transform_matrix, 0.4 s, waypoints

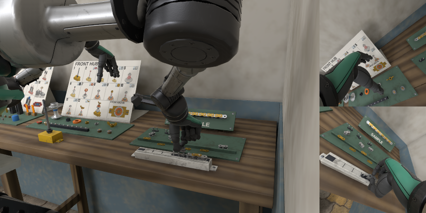R 405 -356 45, 0 0 -100, 100 -4 0, 2, tips 17 34 106, 18 57 108, 6 45 63, -10 43 56, -22 42 51. L 589 24 223, 0 0 -100, -100 0 0, 96, tips 15 12 123, 21 -106 124, 4 -106 125, -13 -107 122, -28 -104 102. Base. Camera -210 -598 370, 86 43 -28, 43 -90 -6
right matrix: 0.045 0.999 0.000 0.405 0.999 -0.045 0.002 -0.356 0.002 0.000 -1.000 0.045; gripper: 0.002; thumb: 0.017 0.034 0.106; index: 0.018 0.057 0.108; middle: 0.006 0.045 0.063; ring: -0.010 0.043 0.056; little: -0.022 0.042 0.051
left matrix: 0.000 -1.000 -0.001 0.589 -1.000 0.000 0.000 0.024 0.000 0.001 -1.000 0.223; gripper: 0.096; thumb: 0.015 0.012 0.123; index: 0.021 -0.106 0.124; middle: 0.004 -0.106 0.125; ring: -0.013 -0.107 0.122; little: -0.028 -0.104 0.102
base: 0.000 0.000 0.000

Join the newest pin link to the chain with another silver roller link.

right matrix: 0.045 0.999 0.000 0.404 0.999 -0.045 0.002 -0.363 0.002 0.000 -1.000 0.047; gripper: 0.000; thumb: 0.018 0.041 0.102; index: 0.020 0.051 0.104
left matrix: 0.001 -1.000 -0.001 0.589 -1.000 -0.001 0.000 0.024 0.000 0.001 -1.000 0.223
